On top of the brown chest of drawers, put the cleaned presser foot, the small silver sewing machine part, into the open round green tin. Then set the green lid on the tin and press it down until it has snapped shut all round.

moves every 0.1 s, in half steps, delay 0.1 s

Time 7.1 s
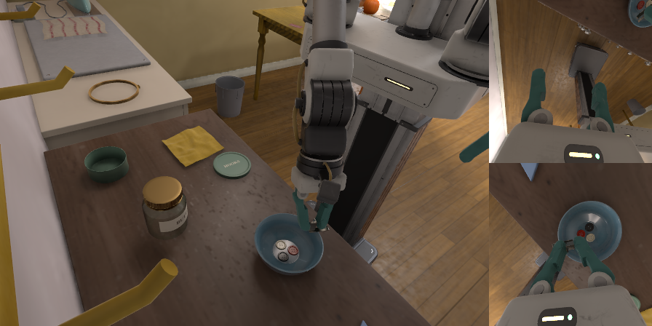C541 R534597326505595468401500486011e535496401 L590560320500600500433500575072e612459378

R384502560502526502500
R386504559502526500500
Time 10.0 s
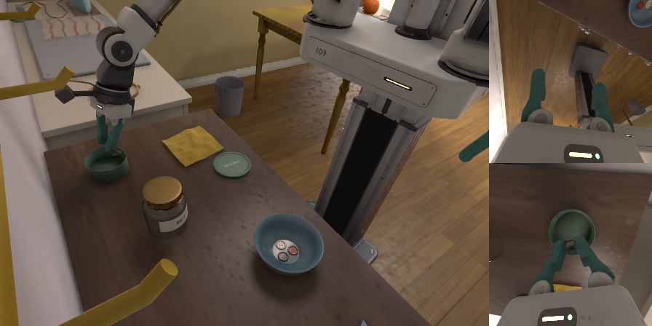C541 R434602374479594472419500559011e499512429 L590559320500600500433500575072e612459378

R494542491
R497540497500500500500
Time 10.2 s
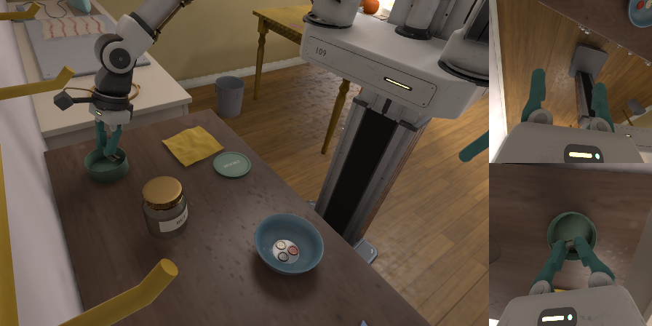C541 R434606373480594473419500559011e499517428 L590559320500600500433500575072e612459378

R500534500
R502522502
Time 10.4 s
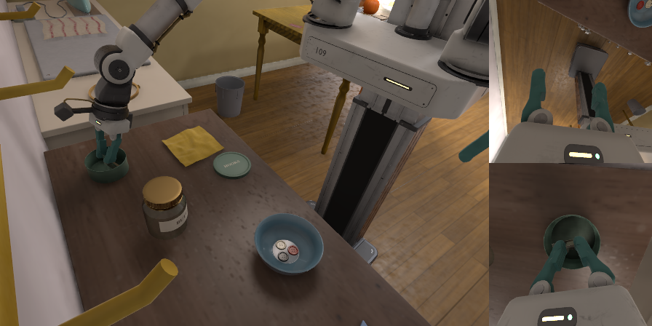C541 R433610372480594473419500559011e499522427 L590560320500600500433500575072e612459378

R502512502500500500510
R502504502500500500508
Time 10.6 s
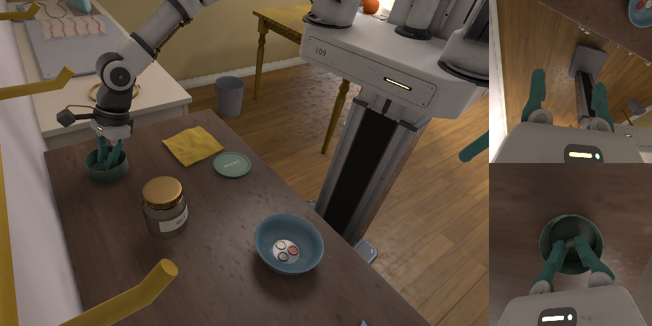C541 R433613372480594473419500559011e499525426 L590559320500600500433500575072e612459378

hold
hold
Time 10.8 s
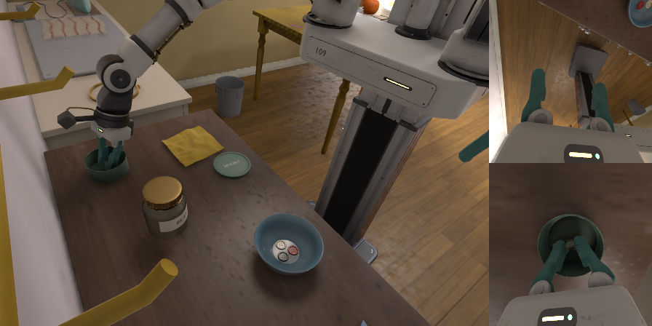C541 R433614372480594473419500559013e499526426 L590559320500600500433500575072e612459378

hold
hold
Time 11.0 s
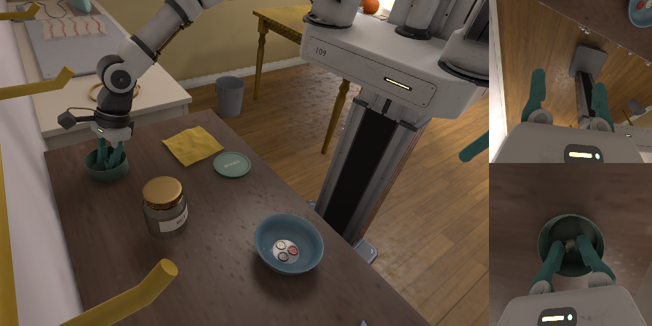C541 R433614372480594473419500559019e499526426 L590560320500600500433500575072e612459378

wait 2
R503488503
R505478505
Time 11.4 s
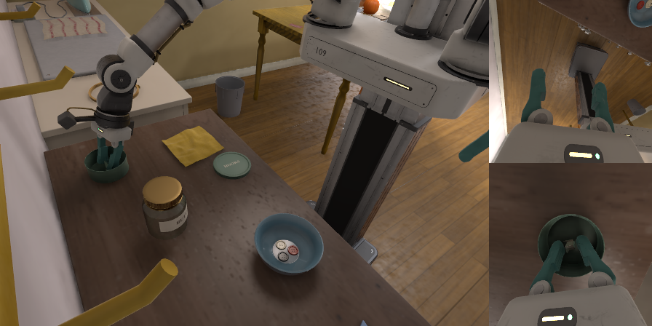C541 R433614372480594473419500559019e499526426 L590560320500600500433500575072e612459378

R517462511
R534450515498500500535
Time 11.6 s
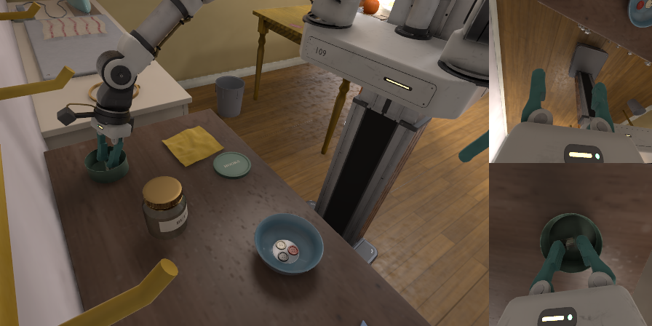C541 R434611373480594473419500559019e499523427 L590560320500600500433500575072e612459378

R559446516 L502498502
R585454516498500500500
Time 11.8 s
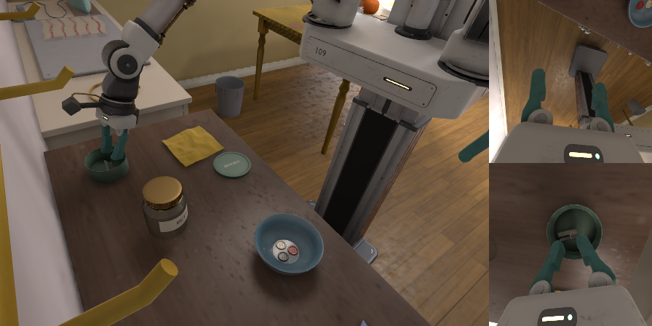C541 R438606374479594472419500559019e499514428 L590560320500600500433500575072e612459378

R607468514498500502500
R619482511497500503500
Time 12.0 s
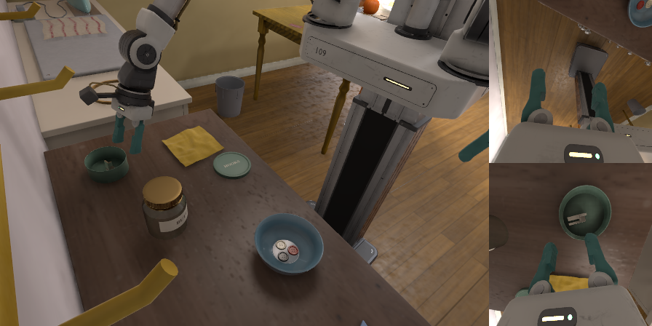C541 R447602376479593471419500559054e501503429 L590559320500600500433500575072e612459378

R625496510
R627508509498498500500
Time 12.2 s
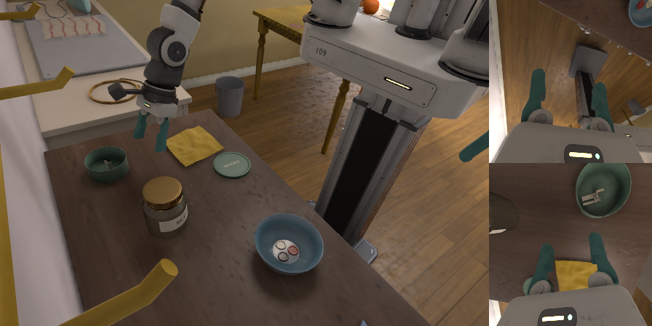C541 R463600377477592470419500559054e509491428 L590559320500600500433500575072e612459378

R629518509496498501500
R627522509496500501500
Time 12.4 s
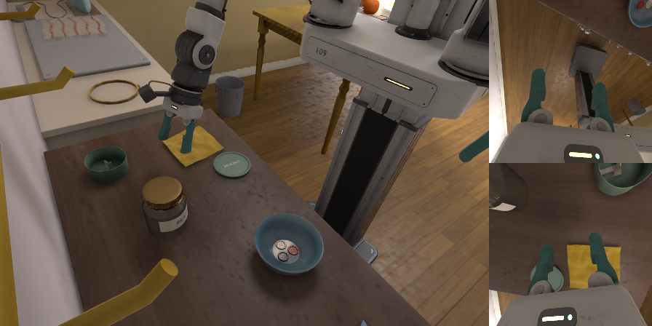C541 R473602378477592469419500559054e511488427 L590559320500600500433500575072e612459378

R619522509496500501500
R606518510498500502500
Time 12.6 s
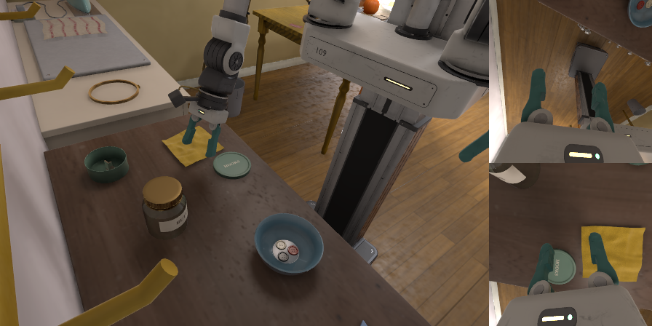C541 R486604379476591467419500559054e516486423 L590559320500600500433500575072e612459378

R579514507498500502500
R552508505
